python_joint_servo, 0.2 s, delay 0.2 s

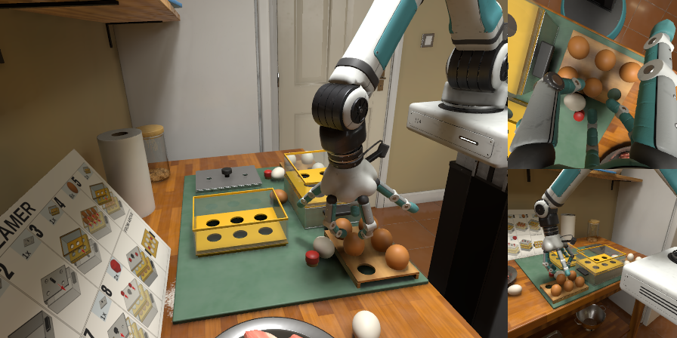R joints -29 36 102 0 57 -31, 476 227 101, -23 -13 -97, 48 85 -23, 48, tips 0 -32 146, 109 -35 133, 19 26 147, -19 26 146, -113 -36 129. Torso joints 773. Base. Camera 751 756 459, -14 -91 -38, -99 16 -4
arm.servo_j([-0.498, 0.633, 1.784, -0.003, 0.987, -0.544])
arm.gripper.move(0.048)
arm.move_thumb(0.000, -0.032, 0.146)
arm.move_index(0.109, -0.035, 0.133)
arm.move_middle(0.019, 0.026, 0.147)
arm.move_ring(-0.019, 0.026, 0.146)
arm.move_little(-0.113, -0.036, 0.129)
torso.move(0.773)
base.move(0.000, 0.000, 0.000)

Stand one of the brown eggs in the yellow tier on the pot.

arm.servo_j([-0.500, 0.672, 1.789, -0.009, 0.938, -0.538])
arm.move_index(0.113, -0.036, 0.129)
arm.move_middle(0.018, 0.026, 0.147)
arm.move_ring(-0.019, 0.026, 0.147)
